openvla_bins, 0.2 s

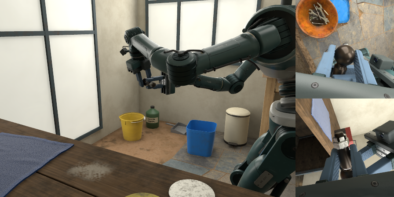R 6 -62 1011, -85 15 -50, -1 -96 -27, 20. L -10 -73 1045, 20 78 59, 77 -49 40, 34. Camera 382, -1 -96 -28

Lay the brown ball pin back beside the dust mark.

128 128 128 128 128 128 120 128 128 128 128 128 128 0
